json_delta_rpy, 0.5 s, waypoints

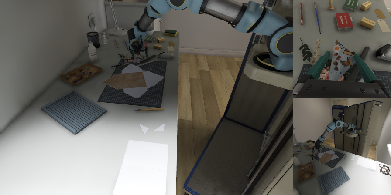R 72 -848 759, -58 -31 -75, -47 88 -1, 80. Camera 976 -152 1298, -64 -46 -62, -58 81 0

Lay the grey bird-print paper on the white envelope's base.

{"arm": {"position": {"x": 0.3, "y": 0.5, "z": -8.8}}}
